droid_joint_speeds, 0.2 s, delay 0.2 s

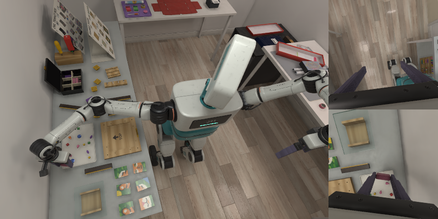R joints 106 115 -91 72 -100 100 -27, 143 -749 115, 0 0 -100, -28 -96 0, 54. L joints -18 140 48 88 139 -106 35, 379 276 425, 0 0 -100, 0 -100 0, 128. Torso joints 308. Base. Camera 472 -393 1121, -48 20 -85, 23 97 10

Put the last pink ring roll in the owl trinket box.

[0.00, 0.00, 0.00, 0.00, 0.00, 0.00, 0.00, 0.63, -0.01, 0.00, 0.00, -0.01, 0.00, 0.00, 0.00, 0.00, 0.000, -0.139, 0.000, -0.03]
